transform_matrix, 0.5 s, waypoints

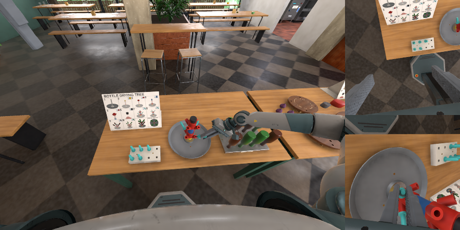R 487 -235 150, 7 59 -80, 24 77 59, 14. L 447 358 723, 0 0 -100, 0 -100 0, 128. Base. Camera 131 -6 819, 64 -5 -77, -7 -100 0
right matrix: -0.968 0.241 0.071 0.487 0.235 0.770 0.593 -0.235 0.088 0.590 -0.802 0.150; gripper: 0.014
left matrix: 1.000 0.001 -0.002 0.447 0.001 -1.000 -0.001 0.358 -0.002 0.001 -1.000 0.723; gripper: 0.128
base: 0.000 0.000 0.000

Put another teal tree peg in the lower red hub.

right matrix: -0.970 0.238 0.057 0.497 0.223 0.766 0.603 -0.228 0.099 0.597 -0.796 0.133; gripper: 0.000
